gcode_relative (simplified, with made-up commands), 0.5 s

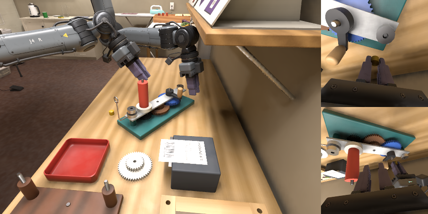R 384 133 157, 57 22 -79, -36 93 0, 22. L 515 285 76, 26 -1 -97, 2 100 -1, 19. Base. Camera 773 -312 409, -49 68 -54, 81 58 0

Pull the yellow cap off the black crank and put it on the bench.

T1 G91 G1 X34.1 Y-46.2 Z13.2 A-2.6 B6.4 C-5.2 S49.7
T2 G91 G1 X61.9 Y-1.2 Z-53.8 A0.3 B0.1 C-0.1 S0.0
